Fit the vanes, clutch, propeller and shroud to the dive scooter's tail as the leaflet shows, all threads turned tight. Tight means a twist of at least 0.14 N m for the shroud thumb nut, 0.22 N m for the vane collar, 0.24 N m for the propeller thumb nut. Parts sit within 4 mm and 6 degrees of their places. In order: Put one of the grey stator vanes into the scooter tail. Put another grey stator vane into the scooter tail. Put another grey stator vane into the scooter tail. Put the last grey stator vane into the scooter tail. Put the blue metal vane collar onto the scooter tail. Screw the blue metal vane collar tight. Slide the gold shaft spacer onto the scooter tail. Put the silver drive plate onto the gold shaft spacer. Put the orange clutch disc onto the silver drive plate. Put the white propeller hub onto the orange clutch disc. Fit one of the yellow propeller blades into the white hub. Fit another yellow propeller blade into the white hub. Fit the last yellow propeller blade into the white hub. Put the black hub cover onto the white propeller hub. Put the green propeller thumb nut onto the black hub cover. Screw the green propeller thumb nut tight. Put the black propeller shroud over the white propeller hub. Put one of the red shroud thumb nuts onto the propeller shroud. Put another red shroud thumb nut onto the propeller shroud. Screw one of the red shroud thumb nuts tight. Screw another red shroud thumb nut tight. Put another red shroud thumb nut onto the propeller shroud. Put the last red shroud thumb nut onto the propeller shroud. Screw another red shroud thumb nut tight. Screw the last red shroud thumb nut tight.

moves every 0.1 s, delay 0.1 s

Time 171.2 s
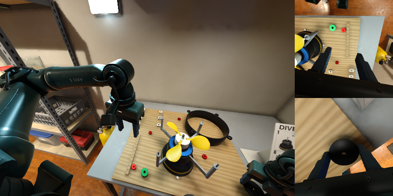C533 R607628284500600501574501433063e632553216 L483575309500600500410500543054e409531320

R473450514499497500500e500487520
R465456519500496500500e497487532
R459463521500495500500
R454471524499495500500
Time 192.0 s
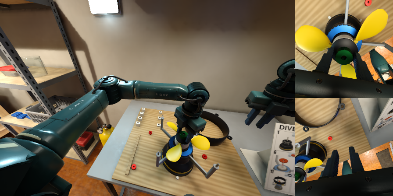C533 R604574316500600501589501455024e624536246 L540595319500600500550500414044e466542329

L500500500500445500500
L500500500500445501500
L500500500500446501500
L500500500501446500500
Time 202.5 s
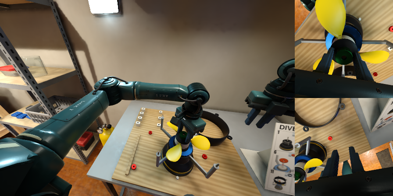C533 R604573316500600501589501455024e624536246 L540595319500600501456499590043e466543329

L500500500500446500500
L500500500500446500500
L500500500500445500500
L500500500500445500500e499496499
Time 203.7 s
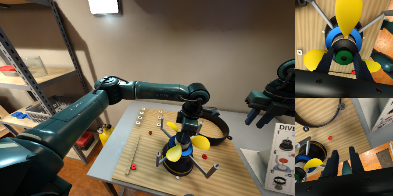C533 R604574316500600501589501455024e624536246 L540595319499600500481500402043e466542329

L500500500501446500500
L499500500501446500500
L500500500500446500500
L500500500500445500500
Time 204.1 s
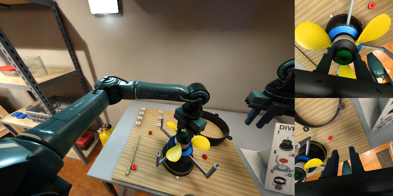C533 R604574316500600501589501455024e624536246 L540595319500600501559501419043e466542329

L500500500500446500500
L500500500500446500500
L500500500500445500500
L500500500500445500500
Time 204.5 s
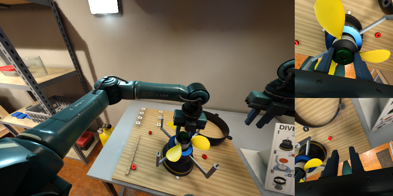C533 R604574316500600501589501455024e624536246 L540595319500600501599500490043e466542329

L500500500500446500500
L500500500500449500481
L500500500500466500500
hold
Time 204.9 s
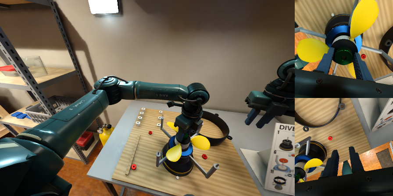C533 R604574316500600501589501455024e624536246 L540595319500600501576500565039e466542329

L500500500500517500500
L500500500500541500500
L500500500500552500500
L500500500500554500500
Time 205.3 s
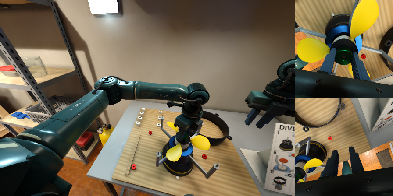C533 R604574316500600501589501455024e624536246 L540595319500600501586500550034e466542329

L500500500500554500500
L500500500500554500500
L500500500500554500500
L500500500500554500500
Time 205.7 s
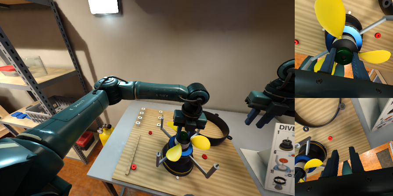C533 R604574316500600501589501455024e624536246 L540595319500600501596500471034e466543329

L500500500500554500500
L500500500500554500500
L500500500500554500500
L500500500500554500500
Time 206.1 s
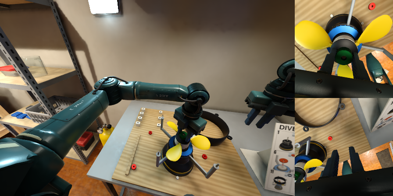C533 R604574316500600501589501455024e624536246 L540595319500600501544501410034e466543329

L500500500500554500500
L500500500500554500500
L500500500500554500500
L500500500500554500500
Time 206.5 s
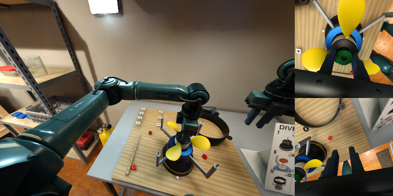C533 R604574316500600501589501455024e624536246 L540595319500600501464501407034e466543329

L500500500500555500500
L500500500500554500500
L500500500500554500500
L500500500500554500500
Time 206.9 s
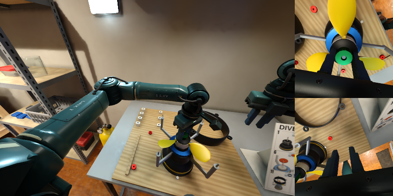C533 R604574316500600501589501455024e624536246 L540595319500600501407500462034e466543329

L500500500500555500500
L500500500500555500500
L500500500500555500500
L500500500500554500500
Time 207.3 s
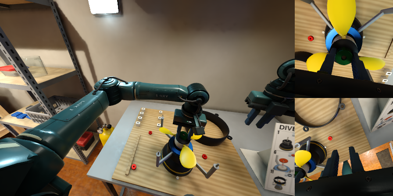C533 R604574316500600501589501455024e624536246 L540595319500600501409500542034e466543329

L500500500500554500500
L500500500500551500500
L500501500500532500500
L500501500500512500500
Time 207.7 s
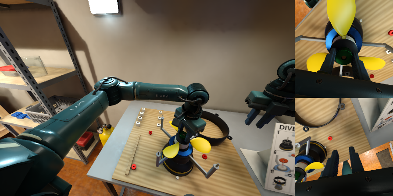C533 R604574316500600501589501455024e624536246 L540595319500600501467499594034e466543329

hold
hold
L500501500500499500510
L500501500500494500500
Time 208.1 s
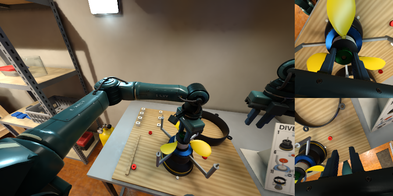C533 R604574316500600501589501455024e624536246 L540596319500600501476499597034e466543329

L500501500500477500500
L500500500500461500500
L500500500500454500500
L500500500500453500500
